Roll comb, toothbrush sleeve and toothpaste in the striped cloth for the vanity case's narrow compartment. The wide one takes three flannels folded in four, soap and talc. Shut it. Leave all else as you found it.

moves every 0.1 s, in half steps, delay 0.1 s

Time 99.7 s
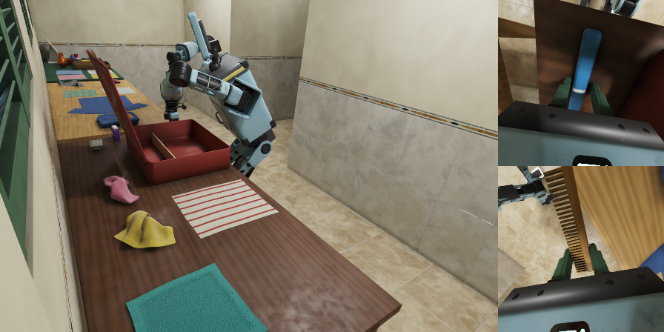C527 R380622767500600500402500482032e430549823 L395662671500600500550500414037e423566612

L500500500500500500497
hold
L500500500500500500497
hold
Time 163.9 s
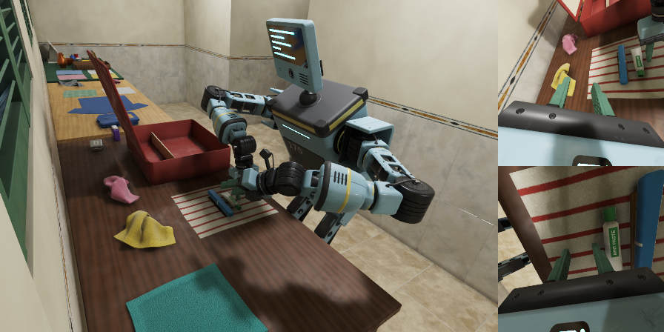C527 R505661498504600493416500446041e468582566 L492617442425547546565564541040e610598409

hold
R496498498
R495498497
R492500493
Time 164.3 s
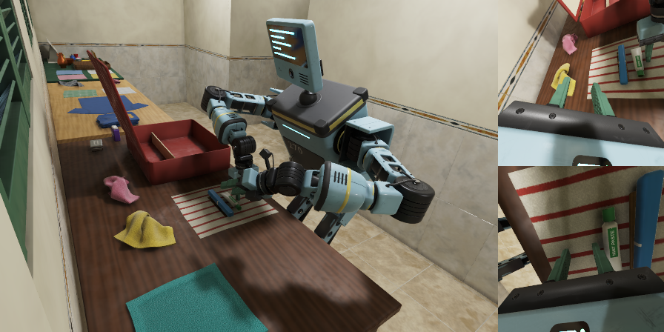C527 R505661498504600493416500446041e468582566 L492617442425547546565564541040e610598409

R491500492
R489500493
R489500493
R489500493
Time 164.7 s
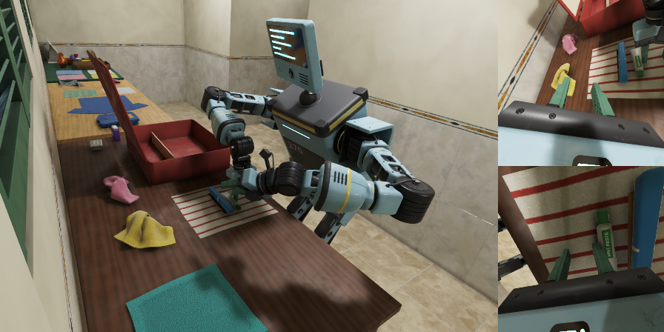C527 R503661496504600493416500446041e468583566 L492617442425547546565564541040e610598409

R488498492
R489498493
R492500493e502494499
R493500495
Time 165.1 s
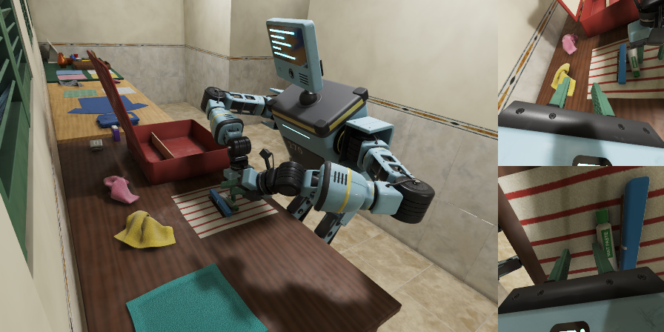C527 R500661495505600493416500446041e468583566 L492617442425547546565564541040e610598409

R493500495
hold
hold
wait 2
L498498501501500502500
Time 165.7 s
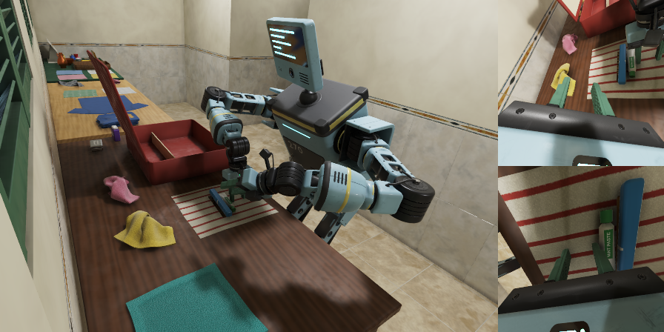C527 R499661494504600493416500446041e468583565 L492617442425547546565564541040e610598409

L497492505503502503500
L494488512504502505500
L491484515505502506500e494494499
L490478519508504509500e494492499
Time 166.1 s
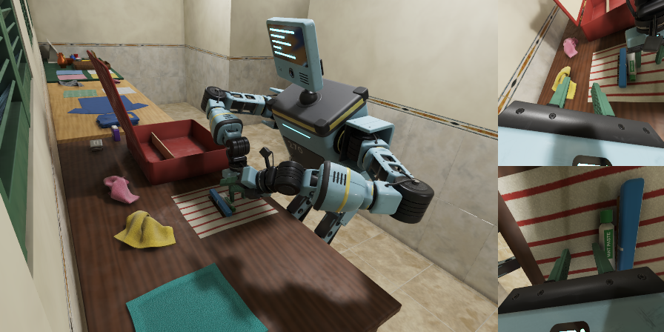C527 R499661494504600493416500446041e468583565 L491615443424544548564565541040e609598409

L488470520509504511500e494494499
L486466521510504512500e490496500
L485464523511504514500e490496500
L483458524514504517500e487498500
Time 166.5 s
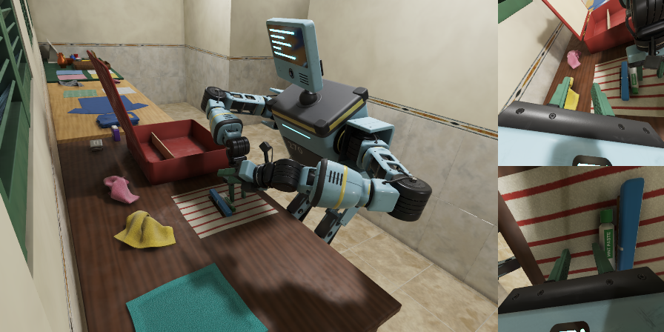C527 R499660494504600493416500446041e468583565 L488609448422534553560567544040e608596409

L480456524514502517500e487494500
L478452520514500517500e487494500
L477448519515498519500e483492501
L476452515517496517500e483494501
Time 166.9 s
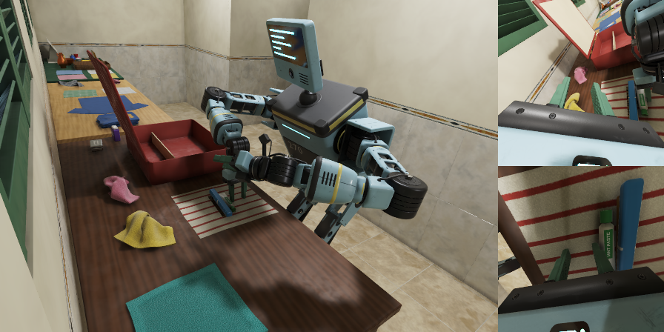C527 R499661494504600493416500446041e468583565 L484599453420518557551569551040e605595409

L475452510515494516500e483494501
L474456506516490513500e481490502
L471458503516488510500e481488502
L470462498515486509500e481488502
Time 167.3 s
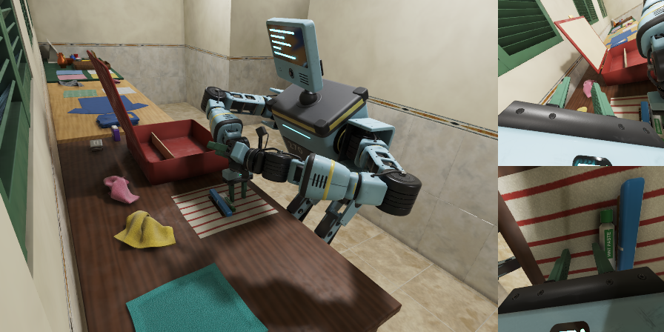C527 R499660494504600493416500446041e468583565 L478588455416502554541567562040e601593410

L469474494514484504500e481492502
L468478492513484503500e477490503
L470488491512482498500
L470496491509482492500
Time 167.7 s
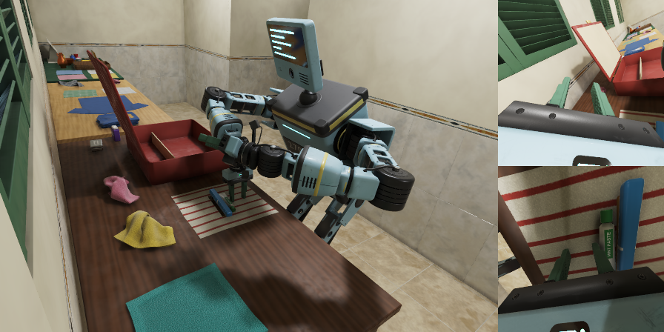C527 R499661494504600493416500446041e468583565 L471582455410494544531562573040e596591411

L472506491507482489500
L472516491503482485500e481480505
L476526489501482482500e478490505
L479540486498482476500e484492505
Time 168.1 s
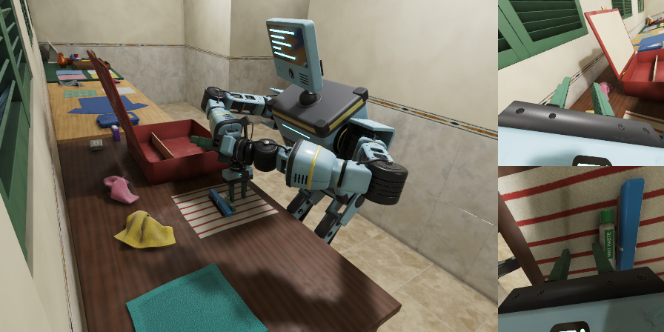C527 R499661494504600493416500446041e468583565 L465584453405501531526556579040e592587412

L483546483493484472500e484490505
L488558482489486468500e482488507
L495562481485490466500e482488507
L503568482484494464500e487490506
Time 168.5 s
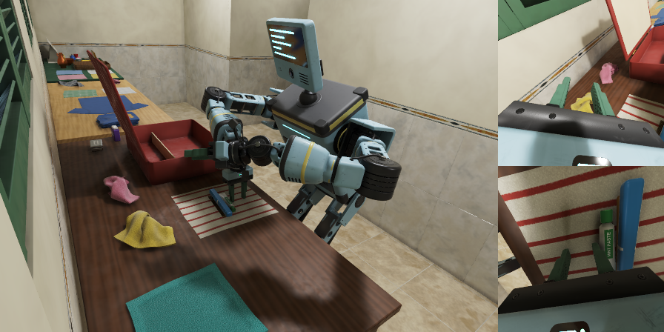C527 R499661494504600493416500446041e468583565 L462595449404523518528555579040e588585413

L510566487485498463500e487490506
L516566495487502462500e488494504
L523558502488506463500
L526556507489510465500
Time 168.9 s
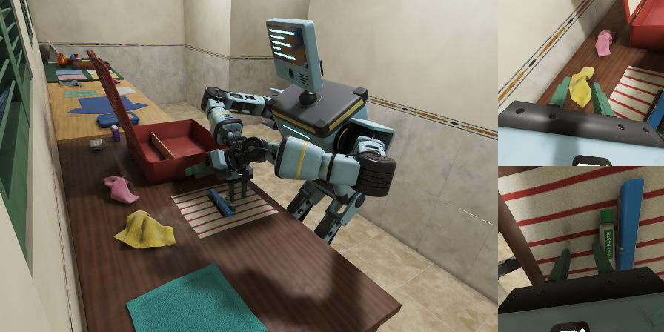C527 R499661494504600493416500446041e468583565 L464609446414549514543554573040e585584414

L529552510491512466500
L532544510490514469500
L532538510493516472500
L529534510495518475500e493496503
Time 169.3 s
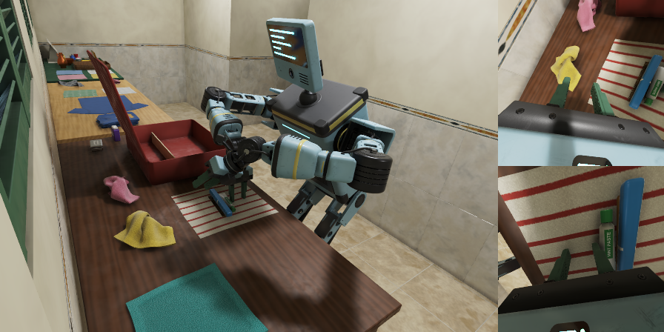C527 R499661494504600493416500446041e468583565 L470620448430569516561547564040e582582415

L528528509497516477500e491492505
L526520507498514481500e497494503
L522516508499512486500e494498502
L518514506498510488500e494498502
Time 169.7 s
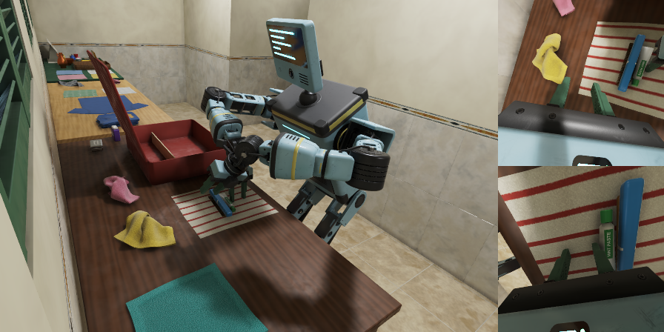C527 R499661494504600493416500446041e468583565 L476626450444580522575538555040e581581416

L512508506499508493500
L507506502499506496500
L503502500500502497500
hold
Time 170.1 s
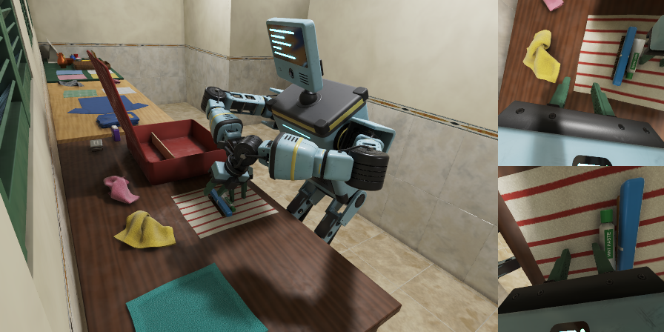C527 R499661494504600493416500446041e468583565 L478627451449583524579535550040e581581416

hold
R501498502 L500502500
R502484509 L497510500496500495500
R503468516499500498500 L496520501494500489500
R491454520 L491528502492500483500
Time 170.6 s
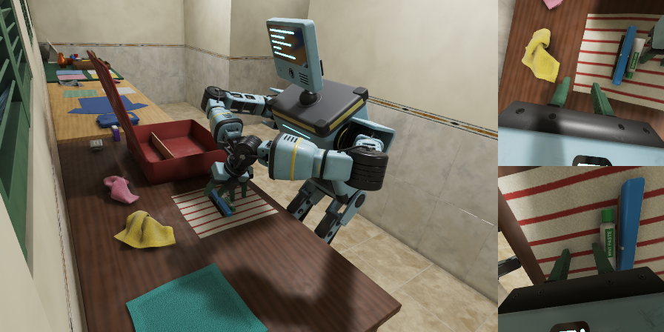C527 R500659495504600493416500446041e468582566 L478628451451584523580533550040e580581417

R475446523 L488534502489498480500
R460444520e493470539 L488534502489498480500
R451454516 L490536500489498480500e453496525
R439474508503500500500 L490536500491498479500e453496528
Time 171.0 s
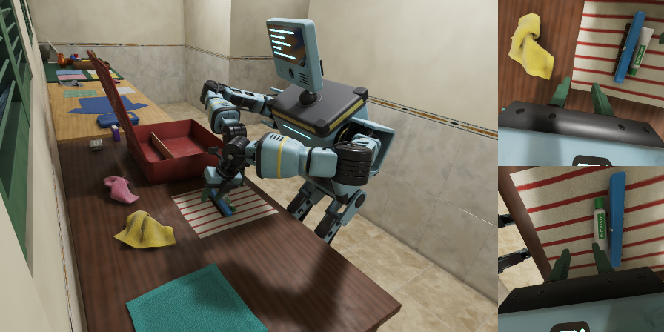C527 R495648500505600492416500446041e466576574 L476635451462591516583526549040e571581421

R432492501504500502500 L489532499491496479500e453496531
R428502494505500503500 L490536500491496479500
R427502490505500503500 L490532500491496479500
R429500485505500503500 L491532502492496478500
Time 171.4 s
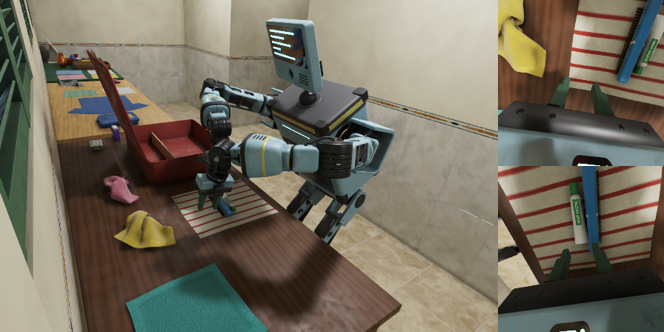C527 R481645500504600495416500446041e465577578 L474643451477597509586516549040e561581427

R429502483505500503500e505504483 L491532502494496479500
R431502479504500505500 L491530502493496482500
R435502473504500505500 L493526501493494482500
R439508469 L494522502494496487500
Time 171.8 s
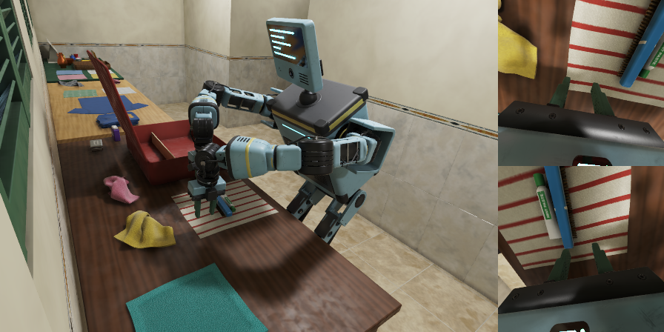C527 R465645497502600498416501446041e466578574 L472650452492600503586506551040e551583435

R442514467 L496516501497498490500
R453526471 L497508500
R464536475
R474534480
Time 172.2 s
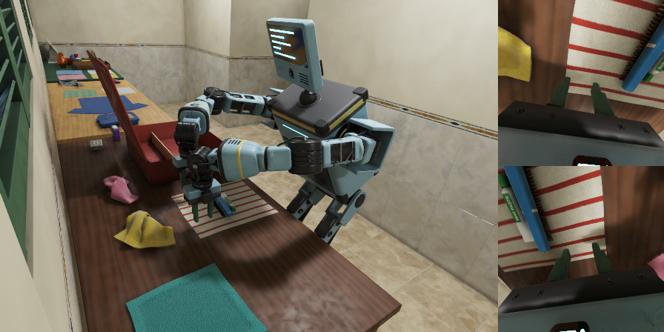C527 R452648491501600500416501446041e468584566 L471654452500600500585500553040e546586440

R481526487
R489514493
Re502496496
hold
